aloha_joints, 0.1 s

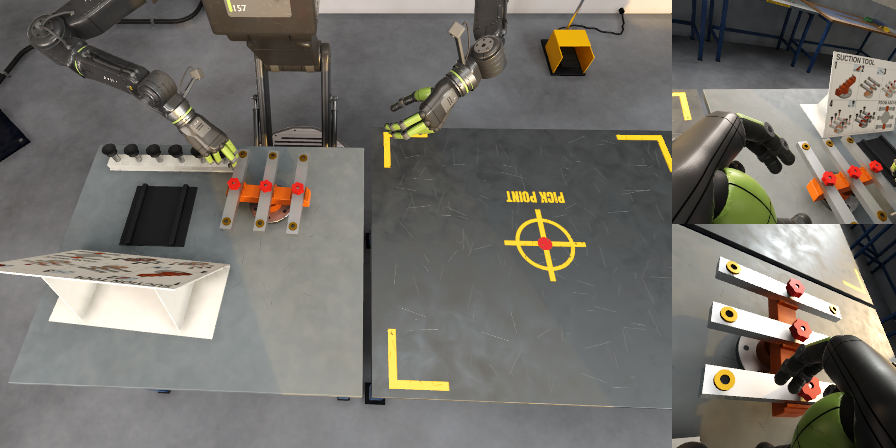R joints 69 53 -85 121 68 -50 9, 399 -99 130, -1 -1 -100, 49 87 -1, 53, tips 15 13 124, 24 81 125, 6 81 125, -10 41 66, -22 39 60. L joints 67 94 -74 102 151 -51 -9, 406 336 293, -13 -81 -57, -99 16 0, 44, tips 15 -17 124, 24 -76 125, 7 -76 125, -10 -40 66, -21 -39 60. Torso joints 413. Base. Camera 1013 252 965, -45 -4 -89, -4 100 -3
[1.166, 1.647, -1.284, 1.775, 2.631, -0.885, -0.154, 0.46, 0.015, -0.017, 0.124, 0.024, -0.076, 0.125, 0.007, -0.076, 0.125, -0.010, -0.040, 0.066, -0.021, -0.039, 0.060, 1.213, 0.924, -1.487, 2.112, 1.184, -0.876, 0.165, 0.55, 0.015, 0.013, 0.124, 0.024, 0.081, 0.125, 0.006, 0.081, 0.125, -0.010, 0.041, 0.066, -0.022, 0.039, 0.060, 0.413, 0.000, 0.000, 0.000]

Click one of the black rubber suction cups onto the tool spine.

[1.166, 1.645, -1.284, 1.774, 2.631, -0.885, -0.154, 0.46, 0.015, -0.018, 0.124, 0.024, -0.076, 0.125, 0.007, -0.077, 0.125, -0.010, -0.040, 0.066, -0.021, -0.039, 0.060, 1.174, 0.976, -1.500, 2.219, 0.989, -0.906, 0.429, 0.56, 0.015, 0.013, 0.124, 0.024, 0.081, 0.125, 0.006, 0.081, 0.125, -0.010, 0.040, 0.065, -0.021, 0.039, 0.059, 0.413, 0.000, 0.000, 0.000]
